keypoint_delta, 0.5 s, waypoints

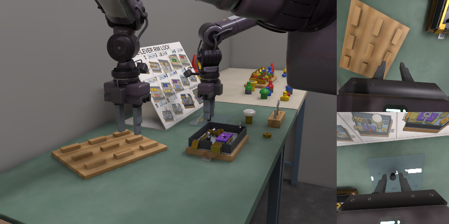R 140 331 1095, 0 100 0, 46 0 89, 34. L -106 266 771, 1 100 0, 88 -1 -48, 39. Base. Camera 1208, -1 28 96, 100 2 0

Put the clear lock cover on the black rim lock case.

R500507500516500529485500469 B500500500
